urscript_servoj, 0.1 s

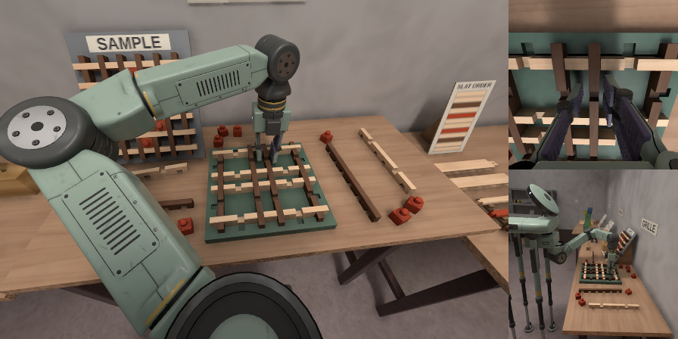R joints -48 112 75 113 65 96 -69, 633 -94 47, 0 3 -100, 0 -100 -3, 27. Torso joints 507. Base. Head -7 47. Camera 235 -10 416, 68 -8 -73, -12 -99 0
servoj([-0.8316, 1.9480, 1.3035, 1.9642, 1.1322, 1.6798, -1.1974])
rq_move(197)
set_torso([0.507])
set_base([0.000, 0.000, 0.0000])
set_head([-0.1228, 0.8187])

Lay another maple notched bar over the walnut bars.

servoj([-0.8917, 1.9375, 1.2359, 1.9422, 1.1156, 1.7492, -1.0059])
set_head([-0.1248, 0.8191])
